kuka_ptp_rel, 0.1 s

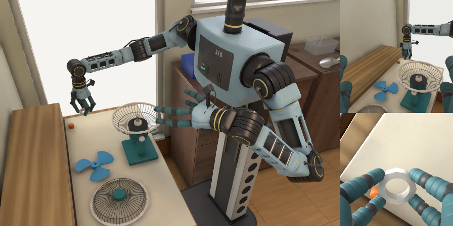R joints 41 47 -36 68 56 -89 -117, 526 -418 95, 1 0 -100, -55 84 -1, 27, tips 19 -21 130, 19 23 131, -19 23 131, -19 -21 131. L joints -13 36 30 144 -70 68 -128, 360 157 425, 39 -91 -15, -92 -39 -4, 112, tips 19 66 131, 19 -66 131, -19 -66 131, -19 66 131. Torso joints 765. Base. Camera 692 728 883, -39 -71 -59, -88 47 2

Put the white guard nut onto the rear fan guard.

R: PTP_REL {A1 -0.08, A2 0.08, A3 0.02, A4 0.32, A5 0.04, A6 -0.11, A7 0.20}
R: GRIP(12.2)
L: PTP_REL {A1 -0.04, A2 -0.03, A3 0.05, A4 0.04, A5 0.02, A6 0.02, A7 -0.01}
